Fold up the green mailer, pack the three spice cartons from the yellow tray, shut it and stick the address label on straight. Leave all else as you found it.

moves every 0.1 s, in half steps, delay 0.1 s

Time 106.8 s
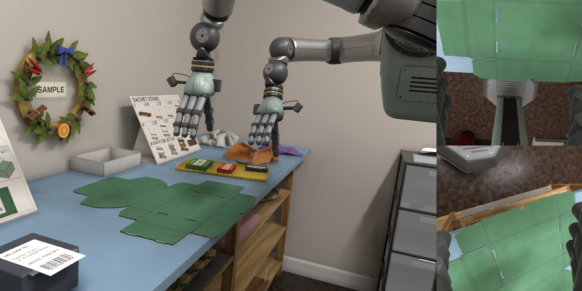C511 R540555536495593463452465419126t500425645i523574647m500574647r477574647e603476606 L490542506501600500540500592126t500576645i523426647m500426647r477426647e504446436

R494502511522490498500e450448479
R494500515522492498500e456452479
R496498518522494498500e460458476
R495496519522494500500e464456476
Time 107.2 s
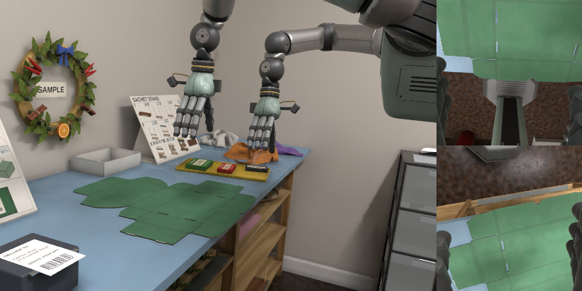C511 R539555540499598480458482411126t500425645i523574647m500574647r477574647e591463600 L490542506501600500540500592126t500576645i523426647m500426647r477426647e504446436

R496496522519496501500e474458479
R498494523517496500500e479464482
R498494523515498499500e481470482
R497494518513498499500e482476485
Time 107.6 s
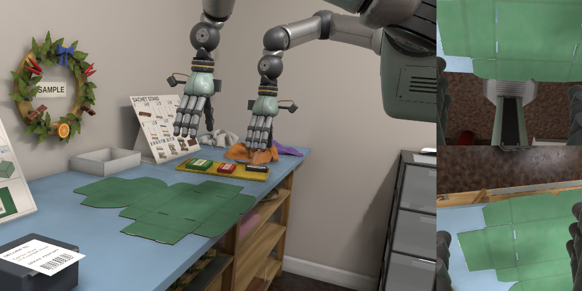C511 R538555545500600492460493408126t500425645i523574647m500574647r477574647e588457597 L490542506501600500540500592126t500576645i523426647m500426647r477426647e504446436

R497492514511498500500e486478486
R498494510e493484491
R500496506504500500500
hold
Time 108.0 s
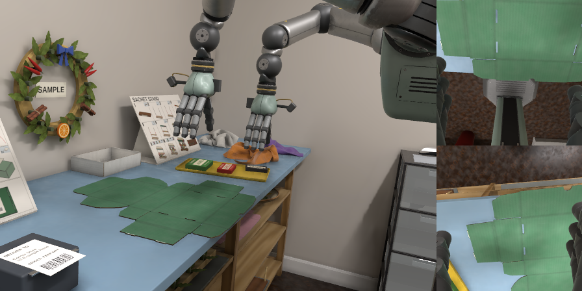C511 R537554548500600498461498408126t500425645i523574647m500574647r477574647e586452595 L490542506501600500540500592126t500576645i523426647m500426647r477426647e504446436

hold
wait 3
R504498495
hold
hold
